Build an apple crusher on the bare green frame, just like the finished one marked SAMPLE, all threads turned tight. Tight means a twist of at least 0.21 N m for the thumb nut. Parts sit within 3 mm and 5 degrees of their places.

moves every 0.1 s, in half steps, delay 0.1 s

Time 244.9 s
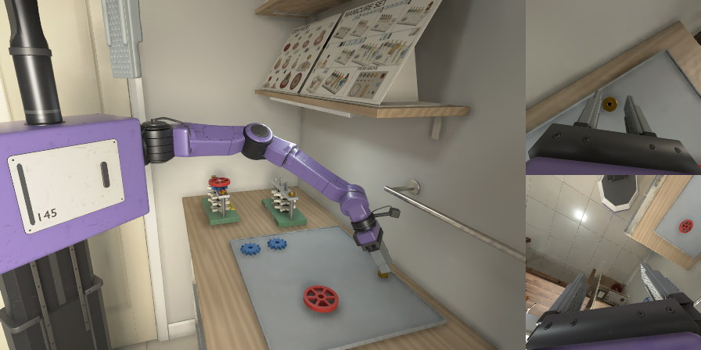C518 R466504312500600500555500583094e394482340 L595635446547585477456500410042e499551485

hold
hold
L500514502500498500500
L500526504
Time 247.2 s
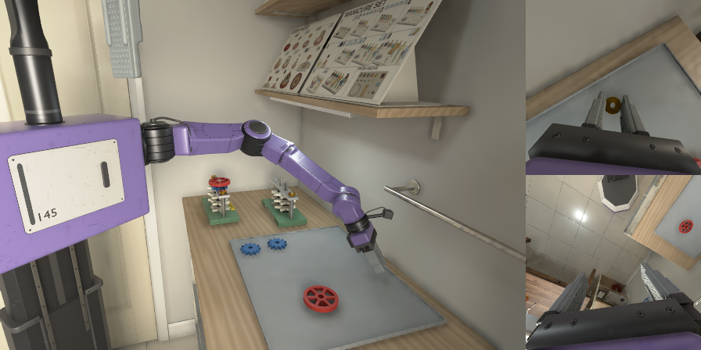C518 R466504312500600500555500583094e394483339 L586635445548585477457501410028e495548493

L428466580498496500500
L445462608498492496500
L459458628497486492500
L464456635496480485500
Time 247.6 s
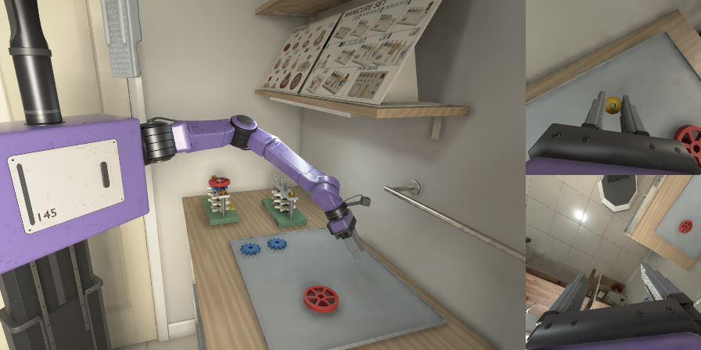C518 R466504312500600500555500583094e394483339 L576629460551583479460501408028e482548510

L466454637494474481500
L468452637492470479500e383534573
L468452637492470481500
L468454639494470481500
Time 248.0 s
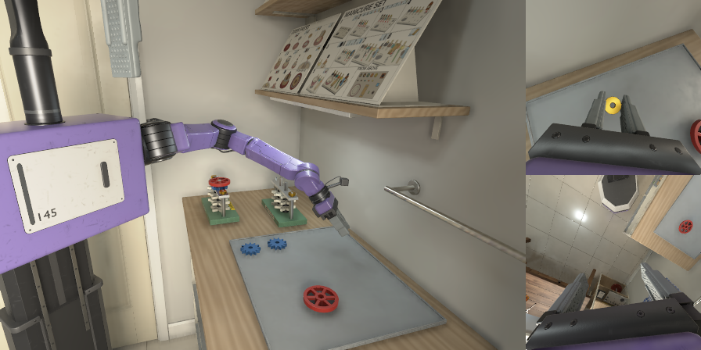C518 R466504312500600500555500583094e394482339 L571621482562577484475500403028e463554523

L466454639494472483500
L466456637496474485500
L464456637495476489500
L462456637495480491500
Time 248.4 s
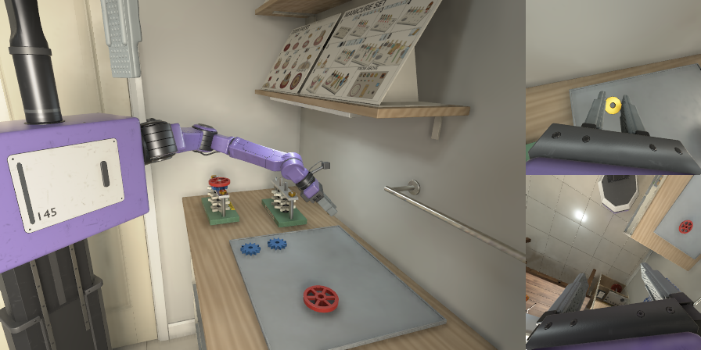C518 R466504312500600500555500583094e394482339 L565614505570571491489499401028e447558529

L460458636495482495500
L460460636496484498500
L458462636498486502500
L458464636498490504500
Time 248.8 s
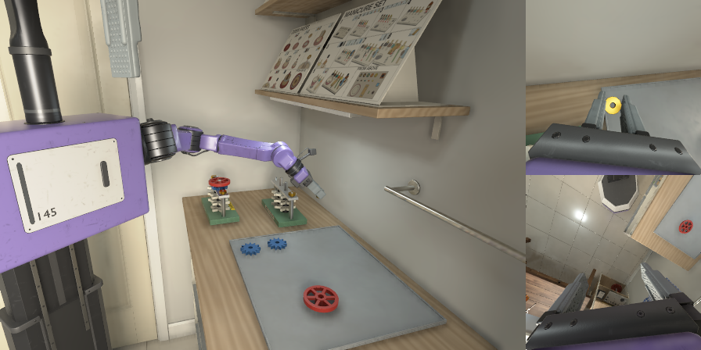C518 R465504312500600500555500583094e394482339 L559607527572569497499496400028e436559530

L454466634499492508500
L452468633499494510500
L448470633500496514500
L446474633502498516500
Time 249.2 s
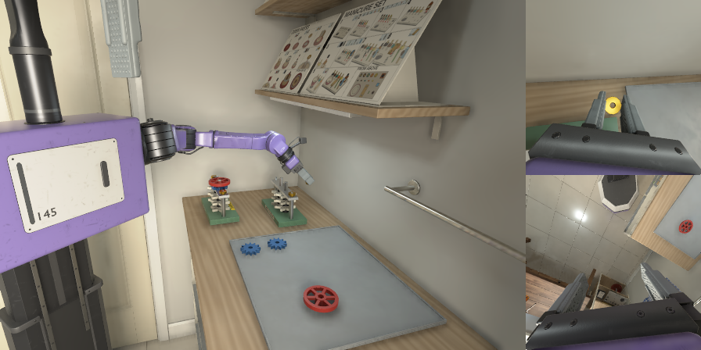C518 R466504312500600500555500583094e394482340 L551602549569573499503496400028e432557530

L442480632504500519500
L437488630504502519500e518470504
L431496627504504521500
L422506620506504521500
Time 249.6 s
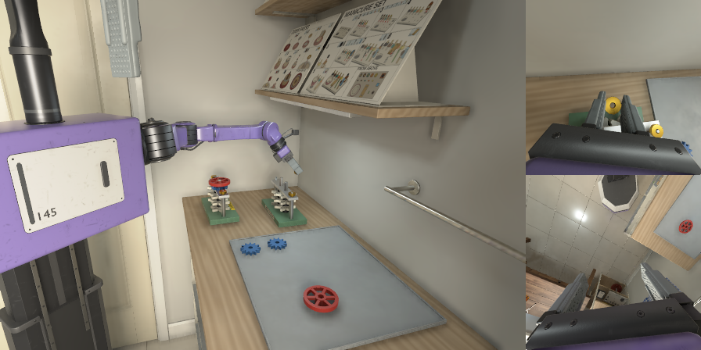C518 R466504312500600500555500583094e394482339 L541600571560580499502497400028e434553531

L414520599506502517500
L409536572505502513500
L419542539
L436538513
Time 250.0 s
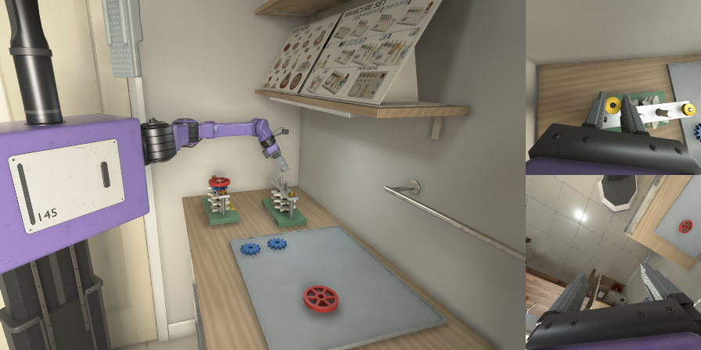C518 R466504312500600500555500583094e394483339 L527604584554584500501500400028e433553531

L464526498500500502500
L483514494
hold
hold
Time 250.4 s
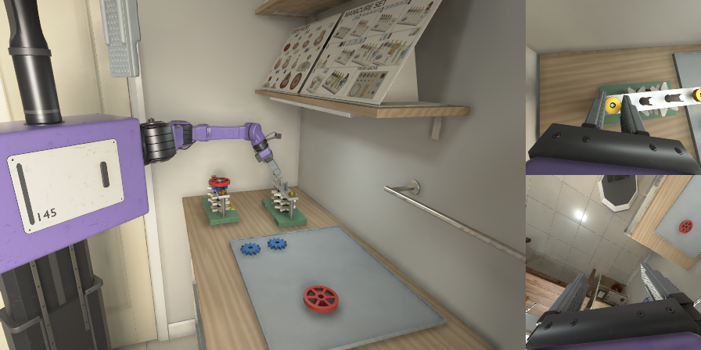C518 R465504312500600500555500583094e394482339 L522607584553585500501500400028e429554531

hold
hold
L500500500500502500500
L498504500502504500500
L498510500
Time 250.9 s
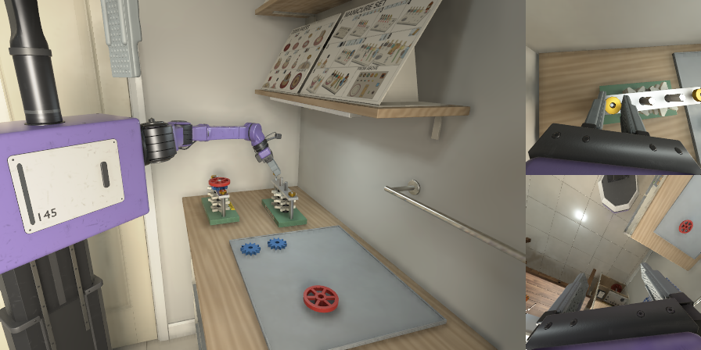C518 R465504312500600500555500583094e394482339 L522608584553585500500500400028e429554531

L498512500
L500512500500502500500
L500512500
L500512500
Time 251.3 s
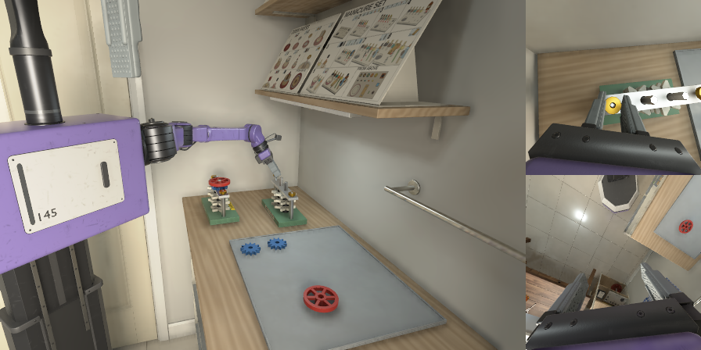C518 R466504312500600500555500583094e394482339 L522610584553585500499500400028e429555531

L500512500
L500512500
L500512500
L498510500
